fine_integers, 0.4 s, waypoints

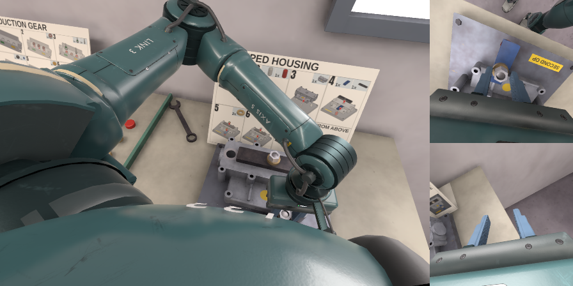R 452 -296 1053, 70 7 -71, 9 -100 -1, 47. L 309 25 962, 0 0 -100, -50 87 0, 35. Base. Head 38 52. Camera 88 47 1418, 49 38 -79, 62 -79 0
45177,-29619,105316,-28624,-1223,-11803,4679,30925,2491,96199,8081,-30333,-59,3514,0,0,0,6648,9065

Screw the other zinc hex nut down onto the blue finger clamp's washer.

45205,-29615,105331,-28622,-1222,-11810,4679,30955,2438,96253,20300,-24035,-67,3514,-3,3,0,6638,9065
